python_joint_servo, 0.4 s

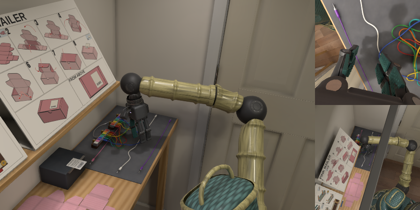R joints 150 39 55 95 -41 -107 -35, 617 -232 63, -21 -8 -98, 96 -19 -19, 54. Torso joints 98. Base. Camera -118 454 763, 60 -64 -48, -70 -71 6
arm.servo_j([2.617, 0.674, 0.953, 1.655, -0.720, -1.867, -0.606])
arm.gripper.move(0.054)
torso.move(0.098)
base.move(0.000, 0.000, 0.000)

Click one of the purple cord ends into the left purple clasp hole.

arm.servo_j([2.671, 0.740, 1.099, 1.917, -0.804, -1.764, -0.802])
base.move(0.000, 0.000, 0.001)
